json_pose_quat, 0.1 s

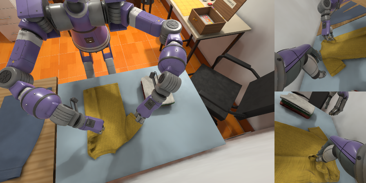R 581 -33 60, -3 -7 -100, 40 92 -7, 0, tips 15 39 126, 22 51 126, 4 50 126, -13 47 121. L 597 204 152, 0 0 -100, -47 88 0, 40, tips 15 -19 124, 21 -74 126, 3 -74 125, -13 -75 122. Base. Camera 786 101 758, -45 15 -88, 26 97 4
{"right": {"position": [0.581, -0.033, 0.060], "rotation": [0.010, -0.202, -0.979, 0.036], "gripper": 0.000, "thumb": [0.015, 0.039, 0.126], "index": [0.022, 0.051, 0.126], "middle": [0.004, 0.050, 0.126], "ring": [-0.013, 0.047, 0.121]}, "left": {"position": [0.597, 0.204, 0.152], "rotation": [0.003, 0.244, -0.970, 0.001], "gripper": 0.040, "thumb": [0.015, -0.019, 0.124], "index": [0.021, -0.074, 0.126], "middle": [0.003, -0.074, 0.125], "ring": [-0.013, -0.075, 0.122]}, "base": [0.000, 0.000, 0.000]}

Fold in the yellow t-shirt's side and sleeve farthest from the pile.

{"right": {"position": [0.583, -0.021, 0.060], "rotation": [0.014, -0.207, -0.976, 0.070], "thumb": [0.016, 0.056, 0.121], "index": [0.021, 0.041, 0.122], "middle": [0.004, 0.045, 0.124]}, "left": {"thumb": [0.015, -0.020, 0.124], "index": [0.021, -0.073, 0.126], "middle": [0.004, -0.074, 0.125]}}
